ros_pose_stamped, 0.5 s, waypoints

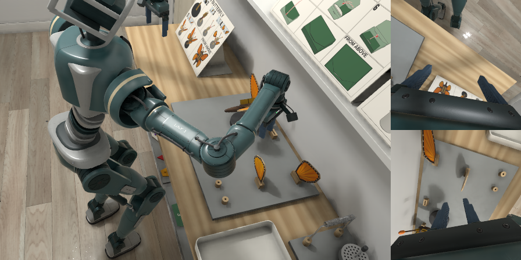R 399 -467 219, 8 -7 -99, -98 -17 -7, 34. L 380 182 280, 0 0 -100, 0 100 0, 110. Base. Camera -310 -868 1003, 47 50 -73, 79 -61 10
right_pose: {position: {x: 0.3993, y: -0.4668, z: 0.2192}, orientation: {x: 0.763, y: -0.644, z: 0.053, w: 0.001}}
right_gripper: {position: 0.0342}
left_pose: {position: {x: 0.3798, y: 0.1821, z: 0.2796}, orientation: {x: -0.001, y: 1.000, z: 0.000, w: 0.002}}
left_gripper: {position: 0.1100}
base: {forward: 0.0000, left: 0.0000, turn_left: 0.000}

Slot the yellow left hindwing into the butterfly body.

right_pose: {position: {x: 0.3718, y: -0.5130, z: 0.1618}, orientation: {x: 0.574, y: -0.786, z: 0.130, w: 0.189}}
left_pose: {position: {x: 0.3798, y: 0.1819, z: 0.2799}, orientation: {x: -0.001, y: 1.000, z: 0.000, w: 0.002}}
